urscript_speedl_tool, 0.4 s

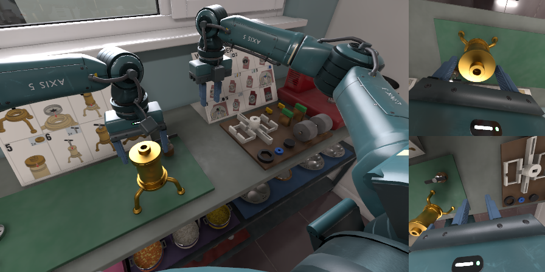R 18 296 509, 0 100 1, 87 0 50, 36. L -145 334 323, 0 100 -1, -92 0 -39, 87. Base. Camera 513, 0 66 75, 100 0 0

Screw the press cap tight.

speedl(in_tool([0.000, 0.000, 0.000, 0.00, 0.00, 0.00]), a=5) # right
rq_move(171) # right
speedl(in_tool([0.000, 0.000, 0.000, 0.00, 0.00, -0.59]), a=5) # left
rq_move(172) # left
set_base([0.000, 0.000, 0.000])
